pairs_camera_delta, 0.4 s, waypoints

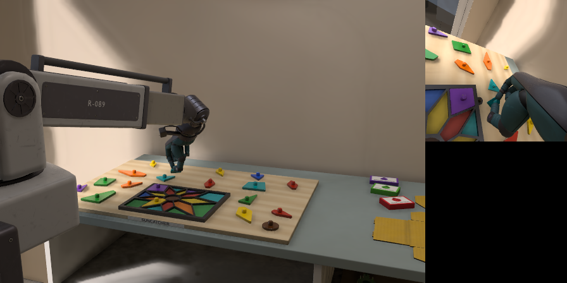R -112 88 1409, 2 97 25, -45 -22 87, 0, tips 18 36 104, 19 58 104, 7 33 76, -8 30 68, -17 31 61. Base. Camera 489, 0 -97 -24

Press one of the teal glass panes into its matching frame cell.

position x=+10 y=+15 z=-35 rotation rx=-0.8 ry=-23.3 rz=-5.0 grip=+1 thumb thumb_x=+0 thumb_y=+1 thumb_z=-2 index index_x=+0 index_y=-4 index_z=-2 middle middle_x=+0 middle_y=+0 middle_z=+0 ring ring_x=+0 ring_y=+0 ring_z=-1 little little_x=+1 little_y=+0 little_z=+1 | base forward=+0 left=+0 turn_left=+0.0
